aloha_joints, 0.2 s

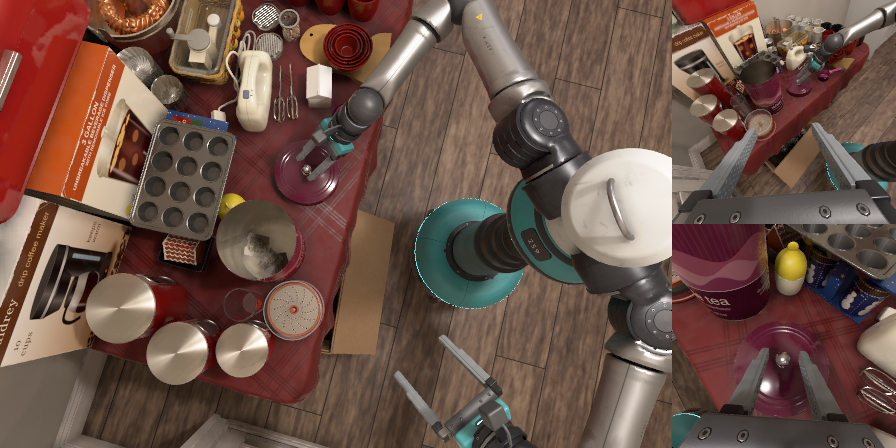R joints 104 106 -122 125 -125 41 33, 364 -396 71, 64 0 -77, 0 -100 0, 43. L joints 78 43 -34 108 -71 90 -17, 382 52 368, 14 -74 -66, -99 -12 -7, 80. Torso joints 140. Camera 447 -111 1100, -7 -13 -99, -87 50 0
[1.357, 0.757, -0.602, 1.879, -1.241, 1.564, -0.290, 1.00, 1.811, 1.857, -2.128, 2.182, -2.177, 0.721, 0.571, 0.54, 0.140]

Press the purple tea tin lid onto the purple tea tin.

[1.357, 0.757, -0.602, 1.879, -1.241, 1.564, -0.290, 1.00, 1.802, 1.822, -2.180, 2.147, -2.233, 0.667, 0.623, 0.54, 0.140]
